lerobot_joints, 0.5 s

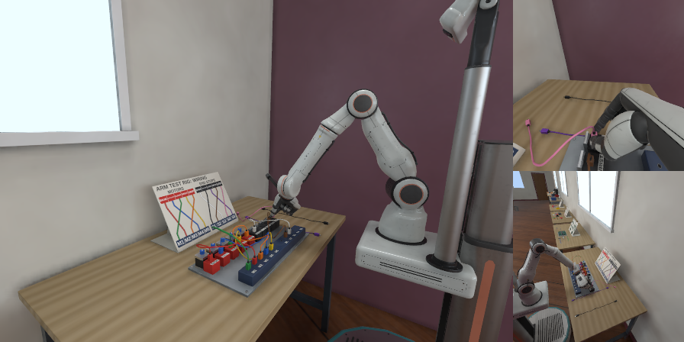R joints -16 24 124 120 -59 23, 621 -36 88, 57 -9 -81, -15 -99 0, 0, tips 19 52 176, 22 81 179, 9 64 89, -14 61 79, -32 60 72. Torso joints 520. Base. Camera 69 1027 533, 52 -83 -19, -85 -53 2
{"j1.pos": -16.2, "j2.pos": 24.4, "j3.pos": 123.8, "j4.pos": 120.4, "j5.pos": -58.6, "j6.pos": 23.4, "grip.pos": 0, "thumb_x.pos": 19.4, "thumb_y.pos": 52.1, "thumb_z.pos": 176.3, "index_x.pos": 22.5, "index_y.pos": 80.8, "index_z.pos": 179.1, "middle_x.pos": 9.3, "middle_y.pos": 64.5, "middle_z.pos": 88.5, "ring_x.pos": -14.3, "ring_y.pos": 60.8, "ring_z.pos": 79.3, "little_x.pos": -31.5, "little_y.pos": 59.8, "little_z.pos": 71.9, "t1.pos": 520.4, "forward.pos": 0.0, "left.pos": 0.0, "turn_left.pos": 0.0}

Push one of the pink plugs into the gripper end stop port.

{"j1.pos": -16.2, "j2.pos": 25.4, "j3.pos": 123.7, "j4.pos": 119.5, "j5.pos": -58.3, "j6.pos": 24.6, "grip.pos": 0, "thumb_x.pos": 20.4, "thumb_y.pos": 64.1, "thumb_z.pos": 173.3, "index_x.pos": 24.5, "index_y.pos": 67.6, "index_z.pos": 175.0, "middle_x.pos": 9.3, "middle_y.pos": 64.5, "middle_z.pos": 88.5, "ring_x.pos": -14.4, "ring_y.pos": 61.2, "ring_z.pos": 79.0, "little_x.pos": -30.6, "little_y.pos": 59.0, "little_z.pos": 72.1, "t1.pos": 520.4, "forward.pos": 0.0, "left.pos": -0.1, "turn_left.pos": 0.0}
